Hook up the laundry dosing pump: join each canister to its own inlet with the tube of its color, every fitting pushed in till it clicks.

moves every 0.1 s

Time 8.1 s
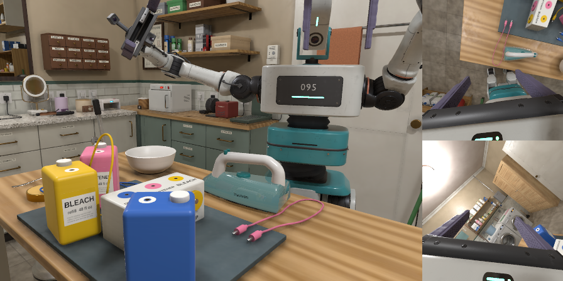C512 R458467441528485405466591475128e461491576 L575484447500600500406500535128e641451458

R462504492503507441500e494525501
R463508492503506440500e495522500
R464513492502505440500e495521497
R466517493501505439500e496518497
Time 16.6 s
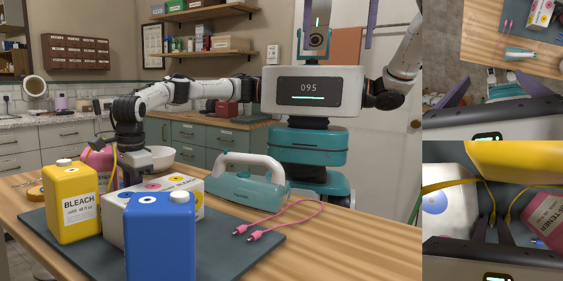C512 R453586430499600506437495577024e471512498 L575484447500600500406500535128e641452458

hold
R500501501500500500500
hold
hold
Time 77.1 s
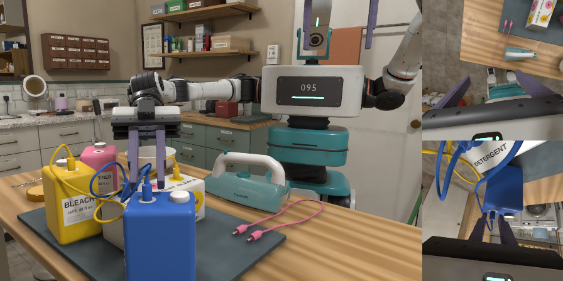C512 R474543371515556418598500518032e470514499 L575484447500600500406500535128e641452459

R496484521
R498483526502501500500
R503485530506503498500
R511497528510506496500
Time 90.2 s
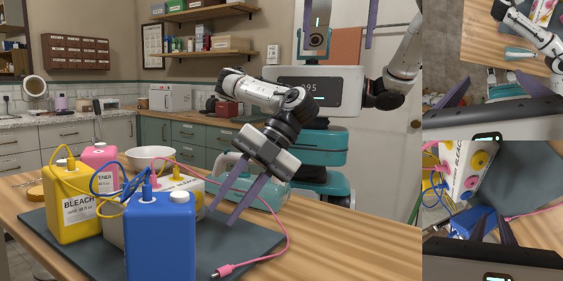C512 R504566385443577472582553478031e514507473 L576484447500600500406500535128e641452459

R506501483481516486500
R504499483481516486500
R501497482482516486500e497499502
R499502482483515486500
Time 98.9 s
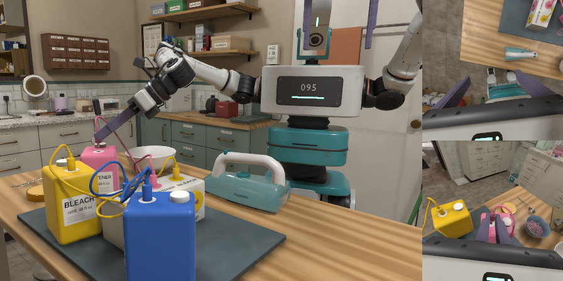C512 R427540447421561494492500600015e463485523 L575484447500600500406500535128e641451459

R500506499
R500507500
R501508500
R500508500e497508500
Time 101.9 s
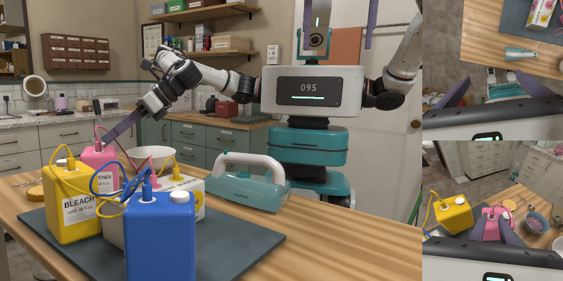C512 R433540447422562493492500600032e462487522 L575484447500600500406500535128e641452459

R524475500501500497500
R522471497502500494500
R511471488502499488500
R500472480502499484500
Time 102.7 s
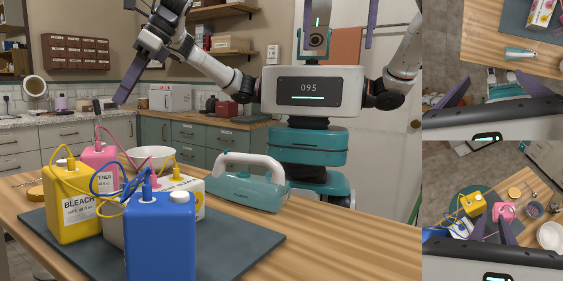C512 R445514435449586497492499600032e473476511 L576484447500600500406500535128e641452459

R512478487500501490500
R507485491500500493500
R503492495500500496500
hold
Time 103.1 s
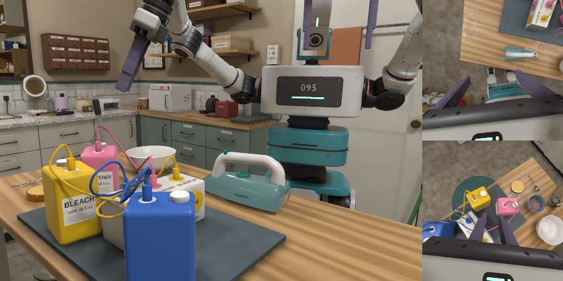C512 R448508432458591497492499600032e480474504 L576484447500600500406500535128e641452459

hold
hold
hold
hold
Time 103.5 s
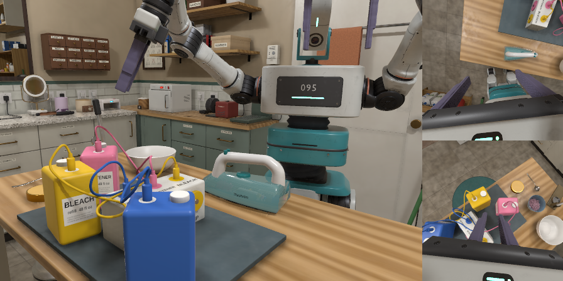C512 R448508432458591497492499600032e480474504 L575484447500600500406500535128e641452459

hold
hold
hold
hold
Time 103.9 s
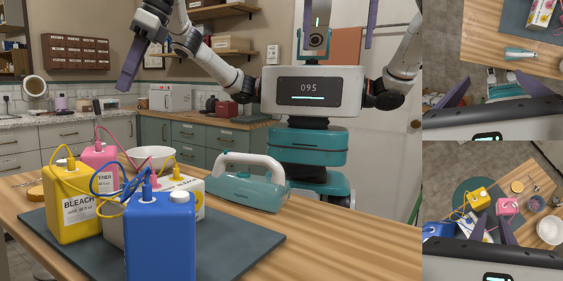C512 R448508432458591497492500600032e480474504 L575484447500600500406500535128e641452459

done
